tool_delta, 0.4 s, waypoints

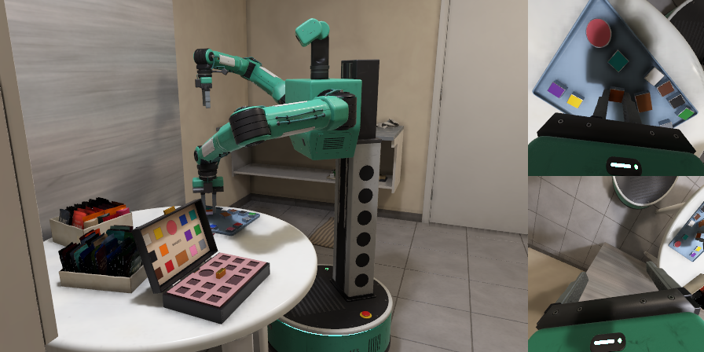R -264 152 1894, 0 100 0, 24 0 -97, 110. L -211 504 1453, 0 100 0, 99 0 13, 25. Base. Camera 1258, 0 25 97, 100 1 0

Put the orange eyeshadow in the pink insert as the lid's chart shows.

R500501500500500500500 L376550457500500511496 B500500500
